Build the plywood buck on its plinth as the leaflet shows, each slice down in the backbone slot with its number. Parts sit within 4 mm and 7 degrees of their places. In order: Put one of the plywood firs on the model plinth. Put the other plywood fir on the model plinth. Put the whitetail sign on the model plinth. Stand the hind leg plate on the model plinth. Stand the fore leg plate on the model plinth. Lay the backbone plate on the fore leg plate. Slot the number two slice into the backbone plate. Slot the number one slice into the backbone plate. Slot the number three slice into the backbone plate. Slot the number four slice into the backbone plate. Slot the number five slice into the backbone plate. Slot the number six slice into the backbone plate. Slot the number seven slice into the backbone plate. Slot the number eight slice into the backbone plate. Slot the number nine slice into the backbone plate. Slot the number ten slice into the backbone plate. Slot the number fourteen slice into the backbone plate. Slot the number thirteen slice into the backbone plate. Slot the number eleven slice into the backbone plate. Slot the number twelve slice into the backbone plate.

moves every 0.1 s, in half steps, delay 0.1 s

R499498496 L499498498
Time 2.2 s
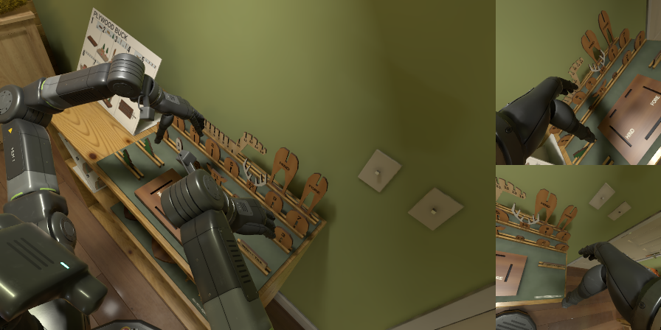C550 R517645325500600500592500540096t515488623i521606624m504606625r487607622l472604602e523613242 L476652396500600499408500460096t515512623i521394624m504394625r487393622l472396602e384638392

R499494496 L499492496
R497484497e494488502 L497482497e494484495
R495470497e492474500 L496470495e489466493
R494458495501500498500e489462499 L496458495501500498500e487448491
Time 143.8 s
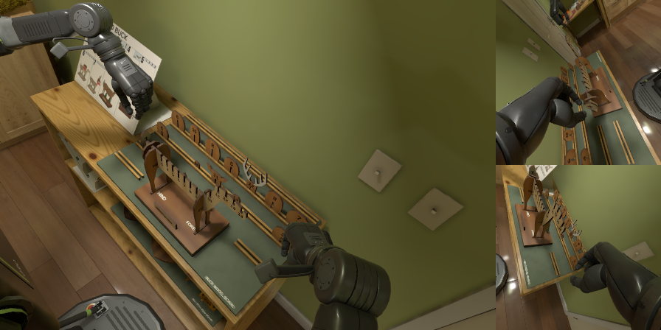C550 R540641310494600502503498600005t515532624i516562626m507543574r490540566l479539559e521610213 L445636399500600499416501554005t515468625i515439625m507457574r490460566l479461559e352610410

R525554570504536507500e522504546 L397484540502462501500
R527560567504536507500 L406500535502466501500
R528560565504534507500 L423512528501470502500
R527562563503534510500 L449524518501478502500
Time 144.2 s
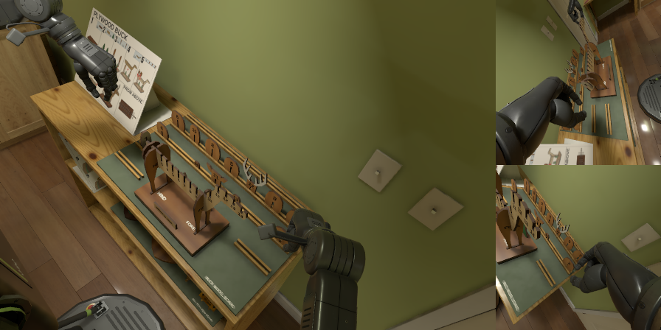C550 R546653325488599506527498596005t515532624i516562626m507543574r490540566l479539559e526611223 L424633408501600500404501528005t515468625i515439625m507457574r490460566l479461559e330609402

R527564563503536510500 L472530511501484502500
R527566561504536507500 L489520505
R524568558504534507500 L496506501500498500500
R519564549502530508500
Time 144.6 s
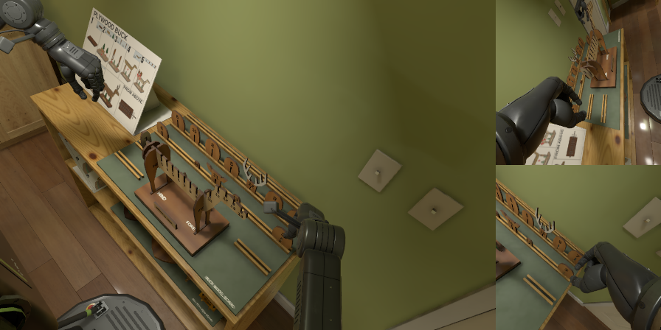C550 R551666338483598511551499586005t515532624i516562626m507543574r490540566l479539559e529615236 L416638411500600500401500516005t515468625i515439625m507457574r490460566l479461559e321610397

R515558537502528506500e505516544
R509548522503522503500
R505534511503516503500
R503520503
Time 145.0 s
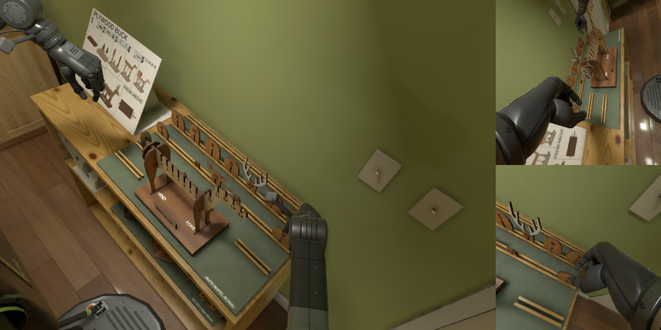C550 R555679347481597516567500575005t515532624i516562626m507543574r490540566l479539559e530619245 L416638411500600500401500516005t515468625i515439625m507457574r490460566l479461559e321610397

hold
hold
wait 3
R501498496 L501500496
R503498495
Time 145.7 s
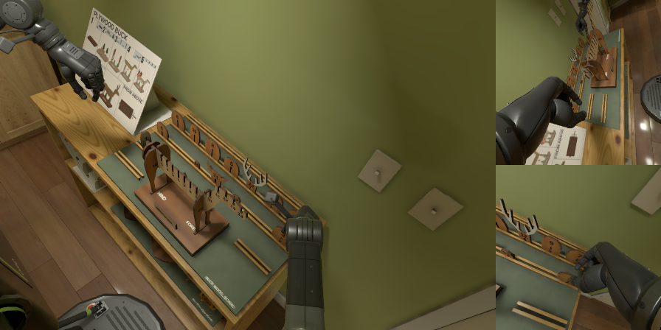C550 R555682348481597518569501572005t515532624i516562626m507543574r490540566l479539559e530620246 L416638411500600500401500516005t515468625i515439625m507457574r490460566l479461559e321610397

hold
hold
hold
R498512501
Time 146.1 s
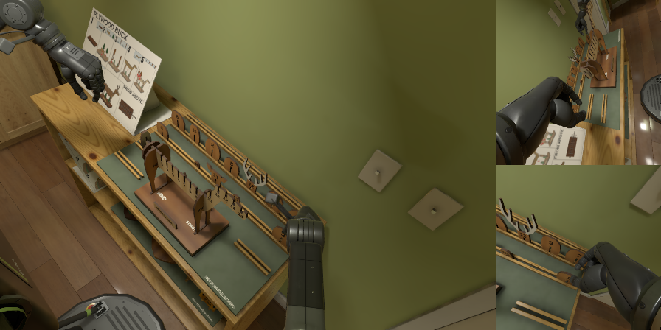C550 R555682348481597518569501572005t515532624i516562626m507543574r490540566l479539559e530620246 L417638411500600500401500516005t515468625i515439625m507457574r490460566l479461559e321610397

R498526501
R498530499
R499526498
R499514498
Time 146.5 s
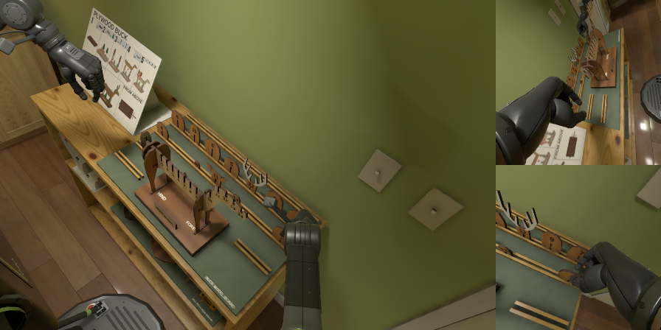C550 R555687348481597517569501572005t515532624i516562626m507543574r490540566l479539559e530622247 L417638411500600500401500516005t515468625i515439625m507457574r490460566l479461559e321610397

hold
hold
Rt500503500i500497500
Rt500505500i501495500
Rt500505500i501494500
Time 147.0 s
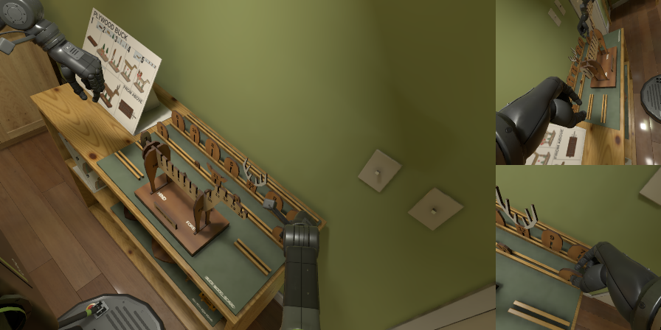C550 R555688348481597518569501572003t515534624i516560626m507543574r490540566l479539559e530623247 L417638411500600500401500516005t515468625i515439625m507457574r490460566l479461559e321610397

Rt500505500i501494500
Rt500505500i500494500
Rt500502499i500497499
Rt500506497i501493497m500500498r500500498l500500499
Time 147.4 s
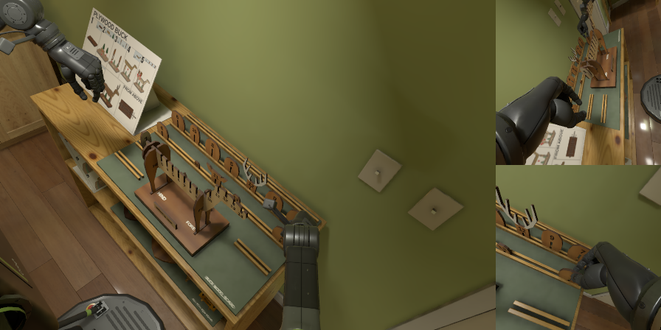C550 R555688348481597518569500572000t515538625i516556627m507543574r490540566l479539559e530623247 L417638411500600500401500516005t515468625i515439625m507457574r490460566l479461559e321610397

Rt501508497i502493497m500500497r500500497l500500497
Rt501509497i502492497m500500497r500500497
Rm500500497r500500497l501500498
Rm500500497r500500497l501501498
Rm500500497r500500497l501501498
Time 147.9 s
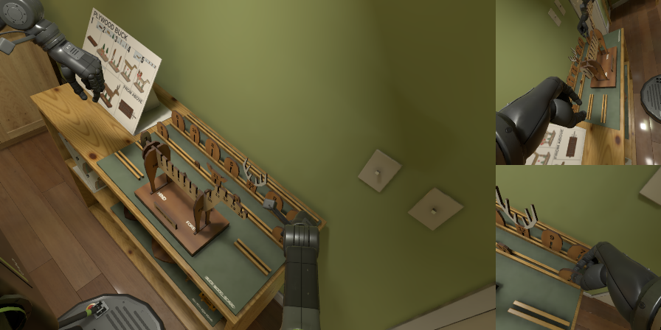C550 R555688348481597518569501572000t515538624i517555626m507543570r490540563l479539556e530623247 L417638411500600500401500516005t515468625i515439625m507457574r490460566l479461559e321610397

hold
R499494498m500500497r500501498l500500498
R499478498
R498458499
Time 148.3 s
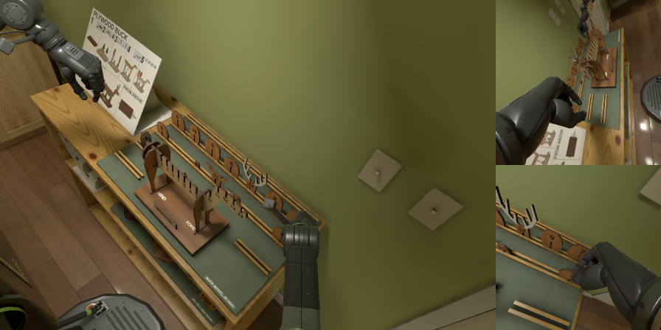C550 R555688348481597518569501572000t515538624i517555626m507543567r490540560l479540554e530623247 L417638411500600500401500516005t515468625i515439625m507457574r490460566l479461559e321610397

R490438503500490500500m500501499r500501499l500501499
R481428508500478500500
R465424515500468500500e502468501
R450424520502464499500r499501499
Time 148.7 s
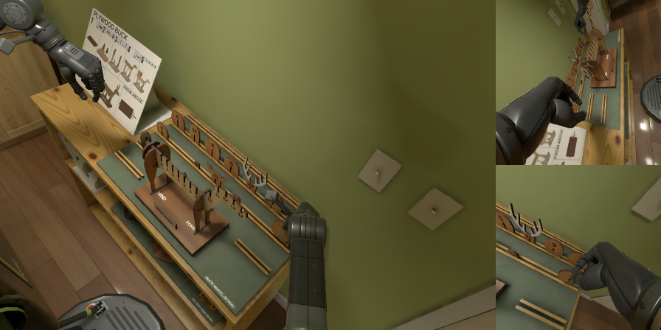C550 R553677349480597516564500577000t515538624i517555626m507544565r490541558l478541553e530619246 L417638411500600500401500516005t515468625i515439625m507457574r490460566l479461559e321610397

R437426526502464499500
R431430527501464502500
R425436529501462502500
R426440531502462499500
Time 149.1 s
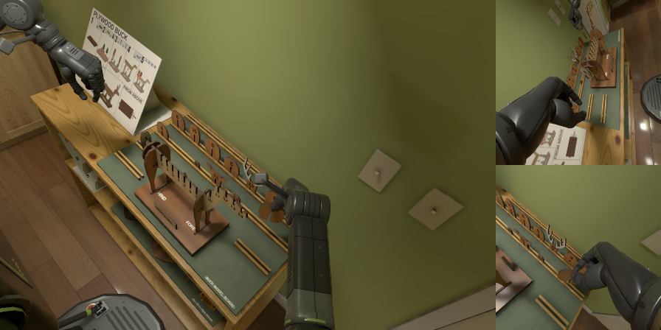C550 R541661354476597511541500591000t515538624i517555626m507544565r490542558l478541552e531614249 L417638411500600500401500516005t515468625i515439625m507457574r490460566l479461559e321610397

R424442532502462499500
R419444531501462502500e499480544 Le502500499
R419450531501464502500e497480547
R418450533502462501500t502507498i500492497e496484549
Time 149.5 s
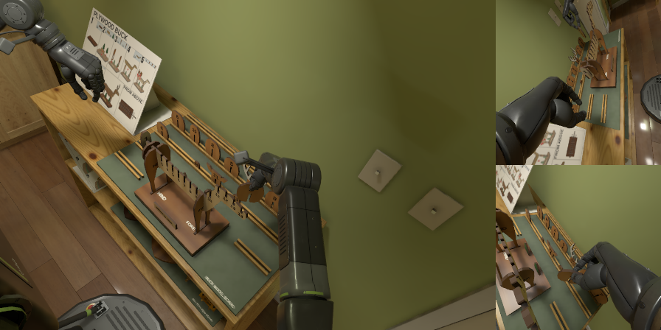C550 R524649361474596505514499599000t515538624i517555626m507544565r490542558l478541552e531611257 L417638411500600500401500516005t515468625i515439625m507457574r490460566l479461559e321610397

R418454533502464501500
R414454534501462502500
R412458533501462502500
R412460533502462501500
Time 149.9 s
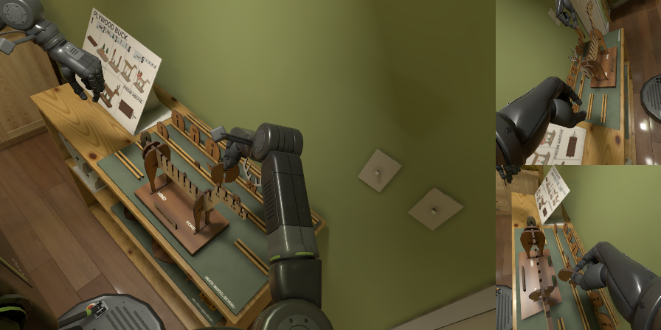C550 R507640368473596498487498599000t515538624i516555625m507544565r490542558l478541552e529608269 L417638411500600500401500516005t515468625i515439625m507457574r490460566l479461559e321610397

R414466533502464499500e478486572
R410468534502464499500e472482573
R410474534502464501500e468488574 Le502502499
R414486533501466502500e464496574
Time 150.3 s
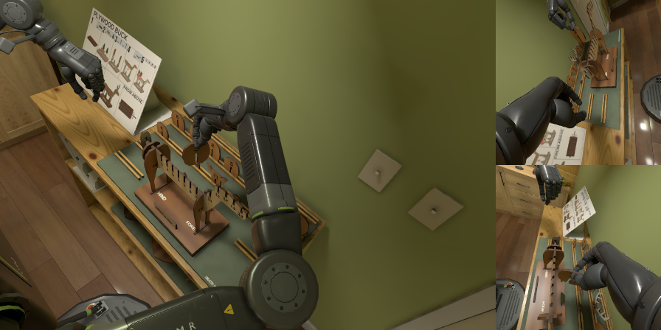C550 R488632376474596492460497592000t515538624i516555625m507544565r490542558l478541552e525605284 L417638411500600500401500516005t515468625i515439625m507457574r490460566l479461559e321610397

R423490530502470501500
R434508524502472499500
R451518517502478501500
R469524509502484501500
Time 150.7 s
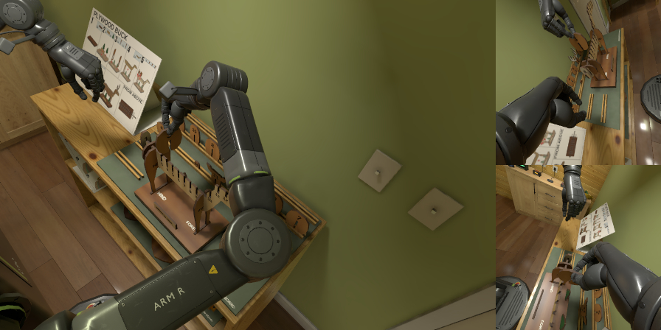C550 R471631382477596487440496580000t515538624i516555625m507544565r490542558l478541552e517605298 L416638411500600500401500516005t515468625i515439625m507457574r490460566l479461559e321610397

R486522502502488499500
R495516497500492500500
R499508496
hold
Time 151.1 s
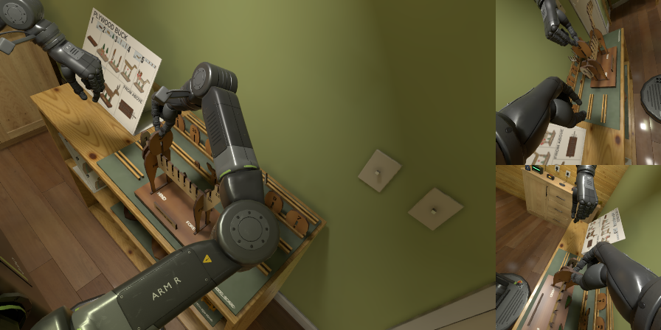C550 R467636384478596485433496574000t515538624i516555625m507544565r490542558l478541552e514608302 L417638411500600500401500516005t515468625i515439625m507457574r490460566l479461559e321610397

hold
R499496496499498498500
R498496494499496496500
R498502494
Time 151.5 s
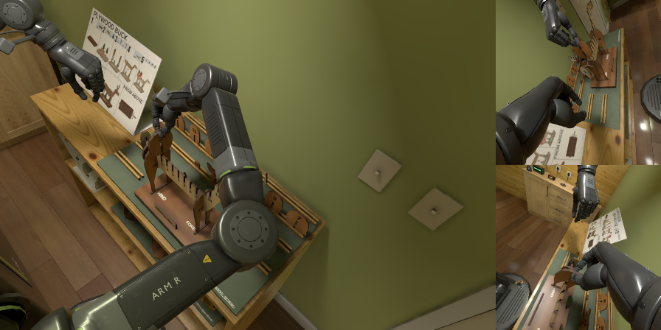C550 R467637384478596484432496573000t515538624i516555625m507544565r490542558l478541552e514608302 L416638411500600500401500516005t515468625i515439625m507457574r490460566l479461559e321610397

R499510496
R501518498
R501522498
R501524496
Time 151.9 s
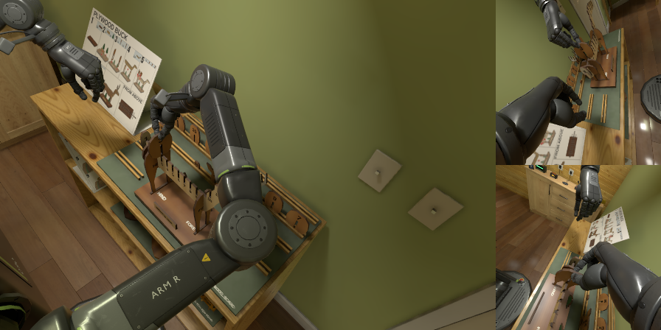C550 R466639384479596484431497572000t515538624i516555625m507544565r490542558l478541552e514609303 L416638411500600500401500516005t515468625i515439625m507457574r490460566l479461559e321610397

R501524496
R499524496
R499522496
R499514496
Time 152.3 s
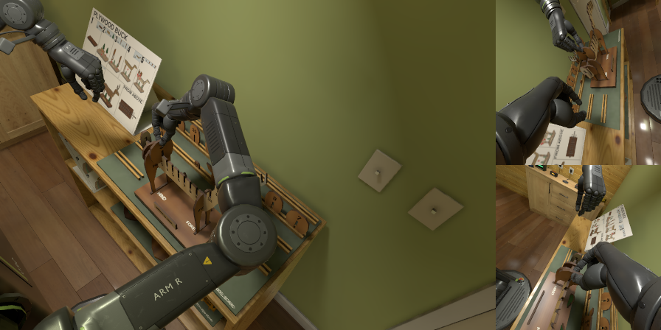C550 R466644384479596484431497572000t515538624i516555625m507544565r490542558l478541552e514613302 L416638411500600500401500516005t515468625i515439625m507457574r490460566l479461559e321610397

hold
hold
hold
R501504498e500494500
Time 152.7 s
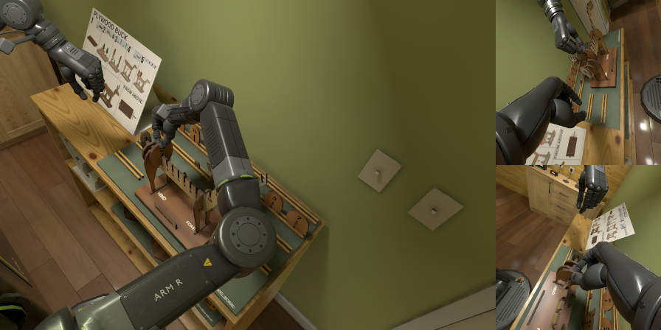C550 R466647384479596484431497572000t515538624i516555625m507544565r490542558l478541552e514614302 L416638411500600500401500516005t515468625i515439625m507457574r490460566l479461559e321610397

R504510499498500501500
R504516499
R501520498 L501496498
R501520498
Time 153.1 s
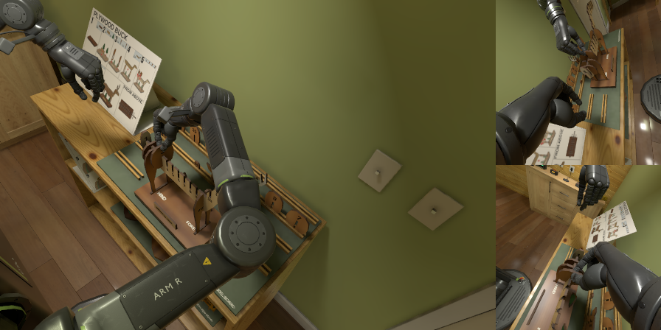C550 R467650384479596483431498572000t515538624i516555625m507544565r490542558l478541552e514614302 L416638411500600500401500516005t515468625i515439625m507457574r490460566l479461559e321610397

R501520496500500500500
R499518496
R499514496t500506498i501494498
R499506498t500502500i500498500
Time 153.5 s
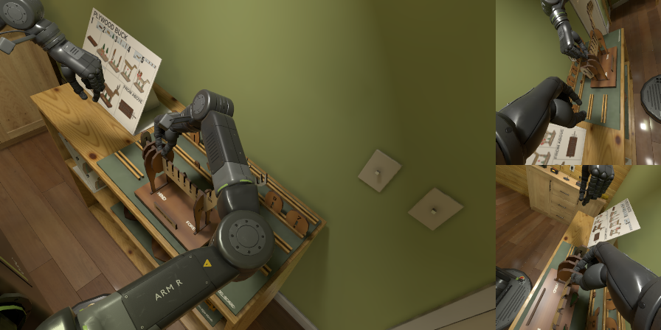C550 R467654384479596482431498572000t515538624i516555625m507544565r490542558l478541552e514617302 L417638411500600500401500516005t515468625i515439625m507457574r490460566l479461559e321610397

Rt500499500i500501500
Rt500499500
Rt501498500i500502500
Rt501498500i500502500
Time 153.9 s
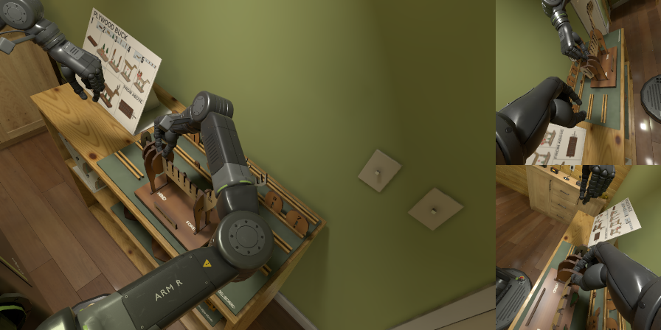C550 R467655384479596482431498572000t515536624i516556626m507544565r490542558l478541552e514617302 L417638411500600500401500516005t515468625i515439625m507457574r490460566l479461559e321610397

Rt500497500i499503500
Rt500498500m500500502r500500502l500499502
Ri500503500m500501504r500500504l500498503
Ri500502500m500500504l500499502
